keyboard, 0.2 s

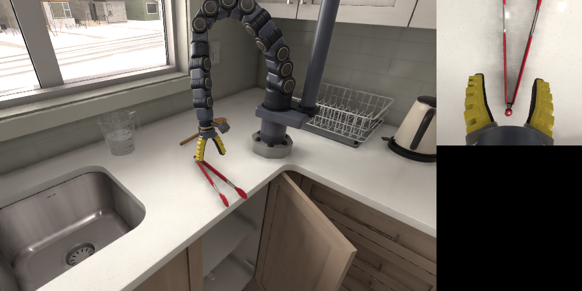R -15 447 690, 16 96 -24, -85 0 -53, 61. Camera 1441, 1 51 86, 100 -2 0

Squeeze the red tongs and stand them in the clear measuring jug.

> a2 f26 s6 x4
